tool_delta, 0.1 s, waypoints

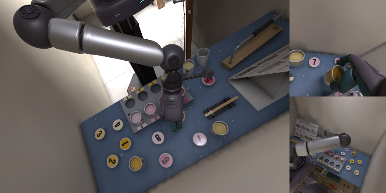R -10 540 152, 0 100 -1, -14 -1 -99, 48, tips 15 12 125, 24 75 126, 6 76 125, -10 42 56, -22 42 51. Base. Camera 697, -23 88 41, 97 25 0

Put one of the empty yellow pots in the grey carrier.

R482435497500500479486t502529494i498483496m500486496r501499501l500500500 B500500500
